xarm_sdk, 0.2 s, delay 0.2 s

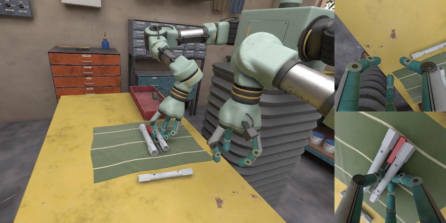R 452 -4 18, 34 0 -94, -94 0 -34, 12, tips 0 -21 147, 7 7 142, -8 7 142. L 357 235 96, 0 0 -100, 100 0 0, 50, tips 0 33 147, 28 -17 147, -28 -16 147. Base. Camera 654 512 373, -36 -83 -42, -93 36 8
right.set_servo_cartesian([451.9, -3.5, 18.3, -160.2, -0.1, -89.8])
right.set_gripper_position(70)
right.move_thumb(0.0, -21.0, 146.7)
right.move_index(6.6, 7.4, 142.5)
right.move_middle(-7.8, 7.2, 142.5)
left.set_servo_cartesian([356.7, 234.5, 95.6, 179.9, -0.1, 89.8])
left.set_gripper_position(297)
left.move_thumb(0.0, 32.9, 146.5)
left.move_index(28.2, -16.7, 146.8)
left.move_middle(-28.4, -16.5, 146.8)
base.move(0.0, 0.0, 0.0)

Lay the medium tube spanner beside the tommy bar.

right.set_servo_cartesian([459.7, -3.3, 18.7, -159.8, -0.1, -89.9])
right.set_gripper_position(0)
right.move_thumb(0.0, -3.0, 137.7)
right.move_index(5.6, -4.6, 139.5)
right.move_middle(-5.5, -2.7, 139.1)
left.set_servo_cartesian([356.6, 234.8, 95.6, 179.9, -0.1, 89.8])
left.set_gripper_position(298)
left.move_thumb(0.0, 32.9, 146.6)
left.move_index(28.1, -16.9, 147.1)
left.move_middle(-28.1, -16.1, 147.1)
base.move(0.0, -0.1, 0.0)
